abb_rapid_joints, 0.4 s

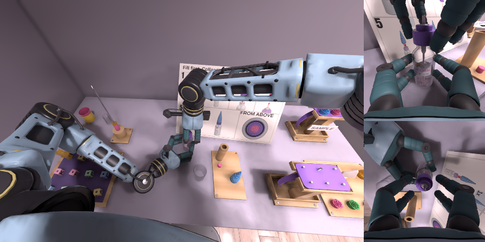R joints 112 -3 -116 87 115 -66 63, 412 75 110, 0 0 -100, 96 27 0, 43, tips 19 -30 131, 19 29 131, -19 29 131, -19 -30 131. L joints 64 50 -130 127 -57 -72 -151, 406 86 47, 89 -44 -15, -44 -90 0, 33, tips 18 24 131, 19 -25 131, -19 -26 131, -19 25 130. Torso joints 626. Base. Head 17 52. Camera 125 23 559, 59 18 -79, 29 -96 0
T_ROB_R: MoveAbsJ [111.5,-2.6,-116.1,86.6,114.9,-66.2,63.3], vmax, fine, tool0;
T_ROB_R: g_MoveTo 43.2;
T_ROB_R: Set_thumb [18.9,-29.9,131.4];
T_ROB_R: Set_index [18.6,29.4,131.2];
T_ROB_R: Set_middle [-18.6,29.4,131.0];
T_ROB_R: Set_ring [-18.6,-29.8,131.0];
T_ROB_L: MoveAbsJ [64.3,49.7,-130.2,126.5,-57.4,-71.8,-151.1], vmax, fine, tool0;
T_ROB_L: g_MoveTo 33.2;
T_ROB_L: Set_thumb [18.2,24.0,130.7];
T_ROB_L: Set_index [18.6,-25.5,131.0];
T_ROB_L: Set_middle [-18.6,-26.3,130.9];
T_ROB_L: Set_ring [-18.6,25.1,130.5];
Set_torso [625.6];
Set_base [0.0,0.0,0.0];
Set_head [16.9,51.9];

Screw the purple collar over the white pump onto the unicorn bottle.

T_ROB_R: MoveAbsJ [105.0,-2.6,-110.2,81.8,108.5,-72.1,-3.7], vmax, fine, tool0;
T_ROB_R: g_MoveTo 43.4;
T_ROB_R: Set_index [18.6,29.8,131.2];
T_ROB_R: Set_middle [-18.6,29.3,130.9];
T_ROB_R: Set_ring [-18.6,-29.7,131.2];
T_ROB_L: MoveAbsJ [64.3,49.6,-130.2,126.3,-57.2,-71.7,-151.0], vmax, fine, tool0;
T_ROB_L: g_MoveTo 18.3;
T_ROB_L: Set_thumb [18.7,4.2,124.0];
T_ROB_L: Set_index [19.6,6.5,118.0];
T_ROB_L: Set_middle [-18.1,7.2,115.9];
T_ROB_L: Set_ring [-17.6,-6.9,115.6];
Set_base [-0.1,-0.1,0.0];
